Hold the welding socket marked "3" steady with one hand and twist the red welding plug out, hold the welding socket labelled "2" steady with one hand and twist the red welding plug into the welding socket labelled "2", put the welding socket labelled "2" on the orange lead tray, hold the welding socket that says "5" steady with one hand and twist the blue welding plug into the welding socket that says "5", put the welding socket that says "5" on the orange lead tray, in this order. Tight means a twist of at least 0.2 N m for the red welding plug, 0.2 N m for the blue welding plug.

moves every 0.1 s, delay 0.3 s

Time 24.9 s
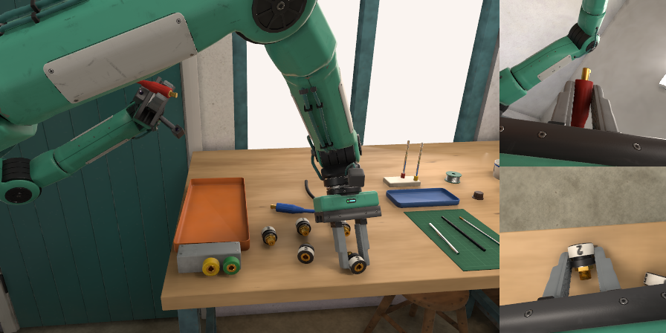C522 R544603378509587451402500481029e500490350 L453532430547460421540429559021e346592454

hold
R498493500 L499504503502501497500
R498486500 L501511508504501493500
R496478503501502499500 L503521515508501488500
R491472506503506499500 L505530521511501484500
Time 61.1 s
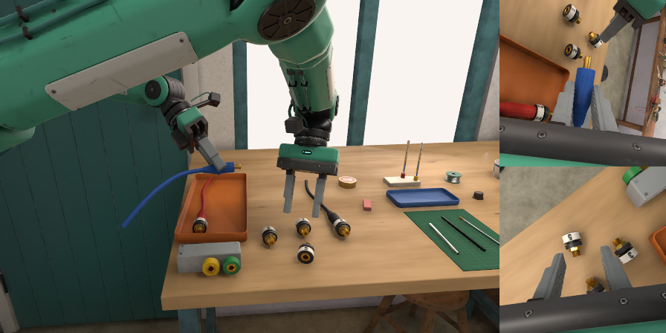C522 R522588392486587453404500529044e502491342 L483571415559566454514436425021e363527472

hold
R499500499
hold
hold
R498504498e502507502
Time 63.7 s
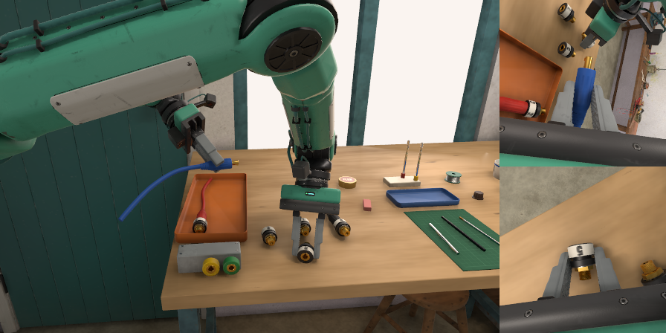C522 R523603386488587452403500523029e504498342 L481567416564555447517422440021e356535477

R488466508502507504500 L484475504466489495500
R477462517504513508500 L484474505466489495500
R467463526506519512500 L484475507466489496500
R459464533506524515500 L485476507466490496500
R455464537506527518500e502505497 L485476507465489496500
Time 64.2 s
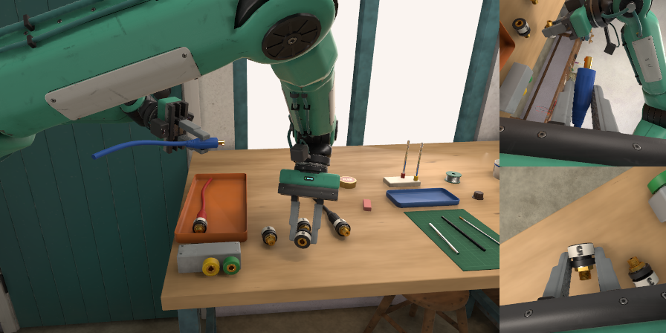C522 R519591388481587455405495530029e503493338 L473554418579513440516401500021e341558480

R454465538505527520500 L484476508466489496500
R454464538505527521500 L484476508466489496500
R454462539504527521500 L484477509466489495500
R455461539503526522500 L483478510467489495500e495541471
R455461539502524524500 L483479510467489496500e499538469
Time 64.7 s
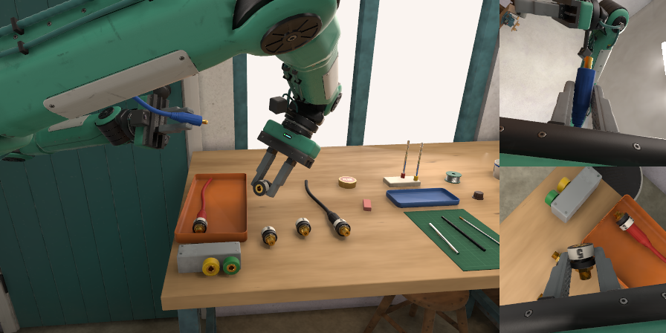C522 R497573407441578481433466566029e503493335 L466542422589475462504420560021e332578474

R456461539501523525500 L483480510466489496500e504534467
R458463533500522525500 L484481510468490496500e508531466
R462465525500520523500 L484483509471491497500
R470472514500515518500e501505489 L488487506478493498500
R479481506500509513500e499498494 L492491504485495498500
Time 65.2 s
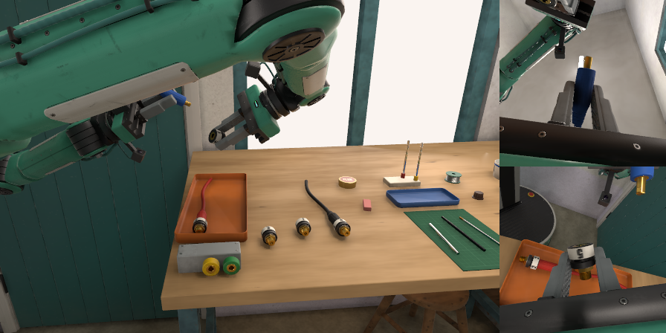C522 R474552427413547516486447584029e504496332 L457532428590457502483471594021e332595459

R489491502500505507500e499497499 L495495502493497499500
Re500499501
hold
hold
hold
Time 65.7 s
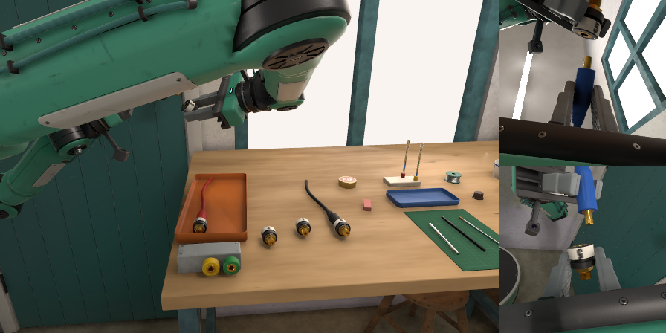C522 R463542433409525533516448584029e504496327 L453527431588458524473500596021e335601450

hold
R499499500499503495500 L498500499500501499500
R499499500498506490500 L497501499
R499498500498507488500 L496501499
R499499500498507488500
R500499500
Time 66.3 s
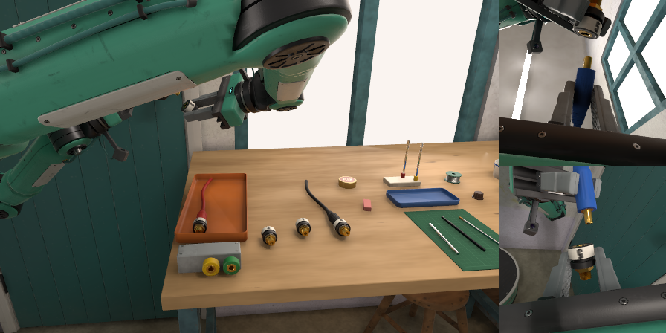C522 R463542433411530535516448584029e503494325 L453528431588458523474500597021e334602450

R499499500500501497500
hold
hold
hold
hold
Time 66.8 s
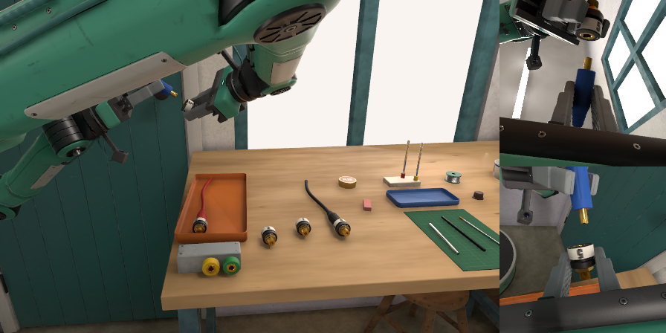C522 R464542433419542541515447584029e501490322 L453528431588458523474500597021e334602450

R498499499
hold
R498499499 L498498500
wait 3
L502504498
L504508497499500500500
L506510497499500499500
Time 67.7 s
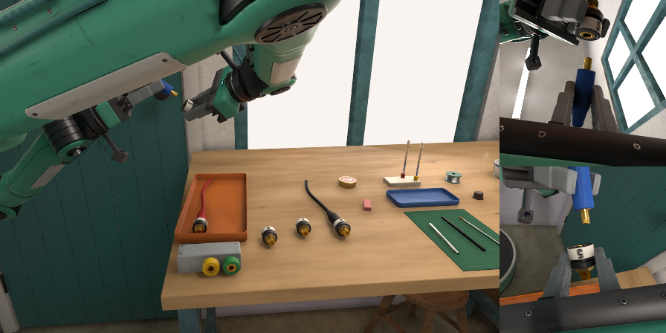C522 R463542433419542541515447584029e501490322 L452528431588458523474500597021e334602450

L505509498
L503506499
L502502499
L501501500
L501500500
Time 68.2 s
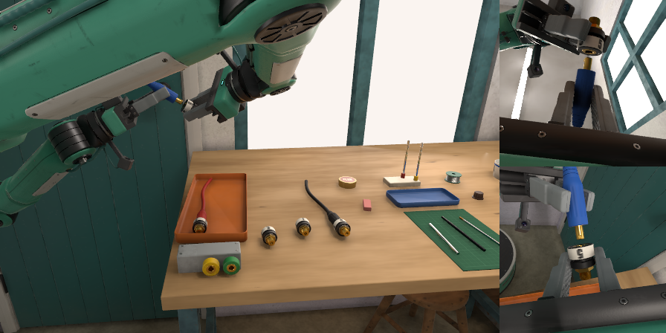C522 R463542433419542541515447584029e501490322 L455532430587457524474501597021e334605445

L501500501
L501501500
hold
hold
hold
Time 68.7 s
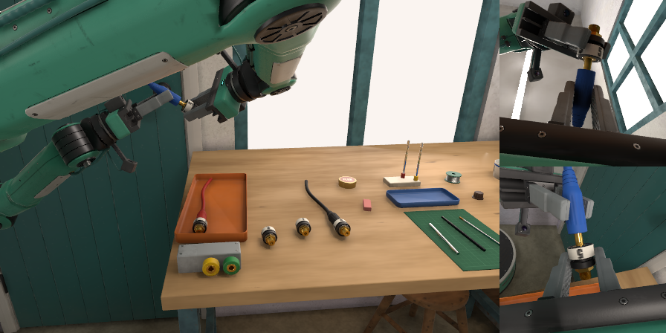C522 R463542433419542541515447584029e501490322 L457533430587457524474501597021e335605444

L500500500499500500500
L502501501498499500500
L503502501501500500500
L503502500503502501500
L502502501501501500500
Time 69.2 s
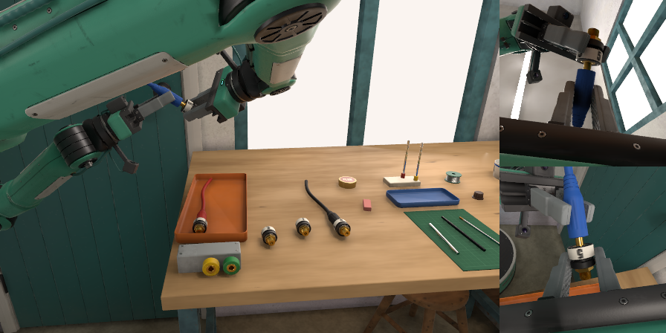C522 R463542433419542541515447584029e501490322 L458534430587457525474502596021e336606442

L501501501497498499500
R498499499500500500500 L501500500498499500500
L501500499501501501500
L500500500505504502500
L500500500507505502500
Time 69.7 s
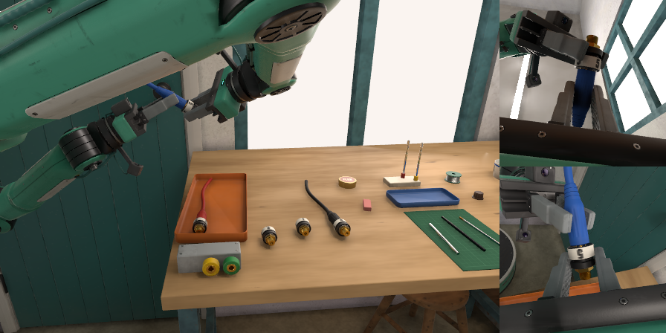C522 R464543433419542541515447584029e501490322 L459535431587457525473502596021e336607441

L500500499508506502500
L500500499508506502500
L500500499505504502500
hold
hold
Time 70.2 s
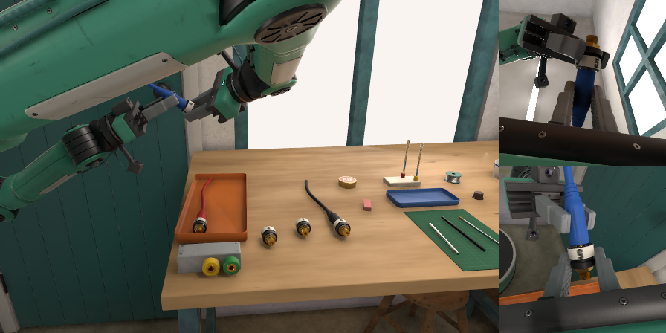C522 R464543433419542541515447584029e501490322 L459535431590457512482490598021e333601451

hold
L500499499507504502500
L500500498513509504500
L500500498518513505500
L499500497520515506500
L499500496522516507500
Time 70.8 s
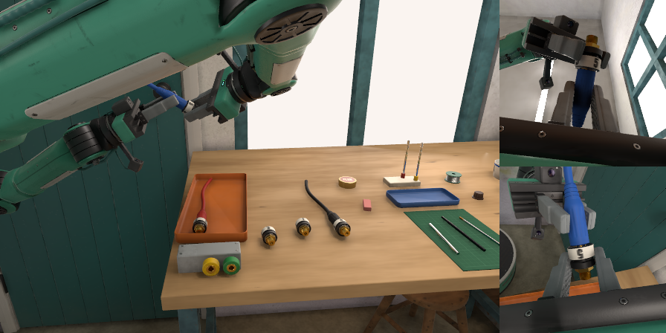C522 R464543433419542541515447584029e501490322 L459535430591459504488482598021e330595460

R497497499 L499500496523517507500
L499500496522516506500
L498501497522516506500e500453522
L498502497522516507500
L498502497523516507500e509463510
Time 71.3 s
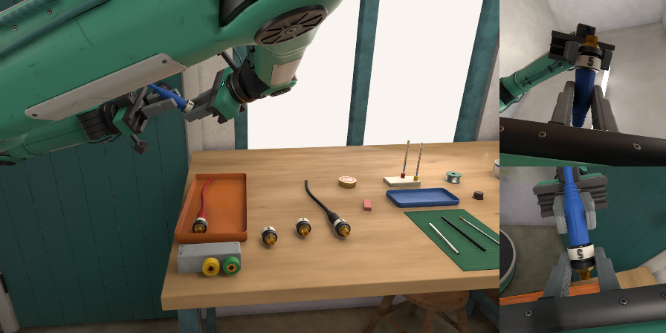C522 R464543433419542541515447584029e501490321 L459535430590475465518447583021e325566482

L499502497522516507500
L499502498522516507500
L498502498522515506500
L498502498522516506500
L498503498522515506500e522462497
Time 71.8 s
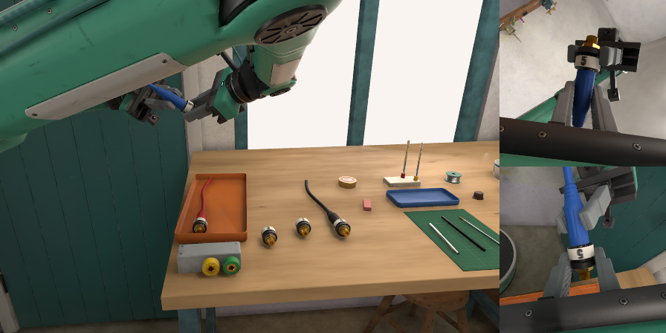C522 R463543433419542541515448584029e501490322 L459536429576505436545424547021e329547488

L498503498522515507500
L498503499523516507500
L498503499522516507500
L498503499522515506500
L497503499522515506500
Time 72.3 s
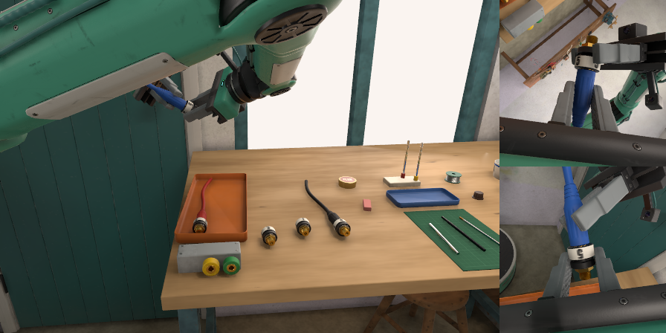C522 R463543433419542541515447584029e501490322 L458537429553541426560420498021e341527486

L497503500523516507500
L498503500522516507500e528465476
L498503500522515506500
L497503500523515506500
L497503500523516506500
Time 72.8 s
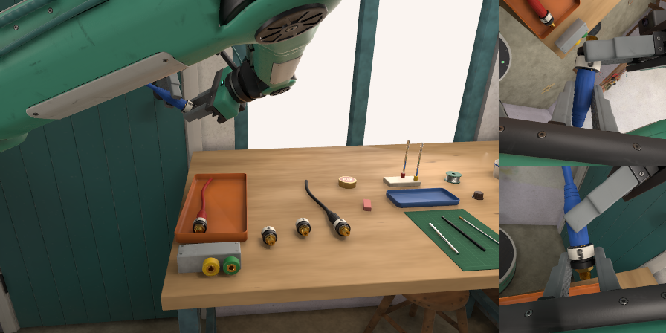C522 R463543433419542541515447584029e501490322 L458537429525574438561438450021e354508477

L498503501522516506500
L498503501522515506500
L498503501522515506500e520476468
L497502501519513506500
L497502500516511505500
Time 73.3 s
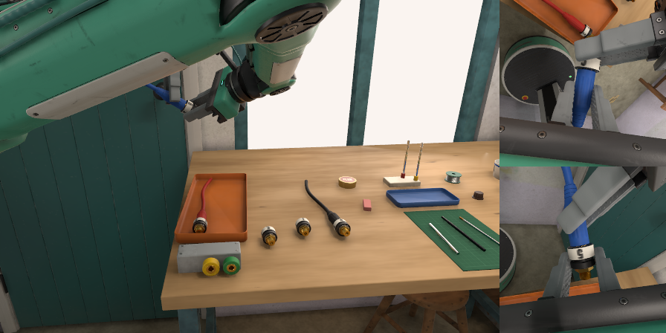C522 R463543433419543541515447584029e501490322 L457538430502595469546471416021e366494463

L498502501514510504500
L498502501513509504500
L497501500509506502500
L496500499
hold
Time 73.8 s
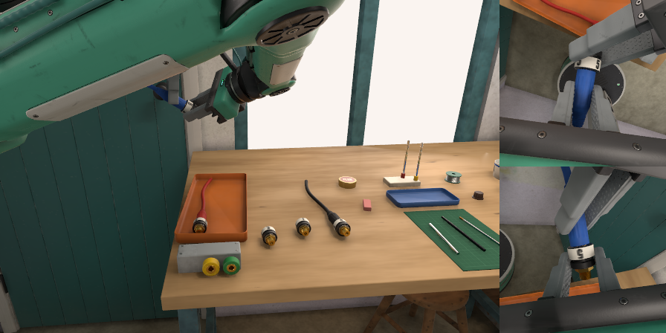C522 R463543433419542542515446583029e501490321 L457538430490600499528501404021e372486452

L496501499501501501500
hold
hold
hold
hold
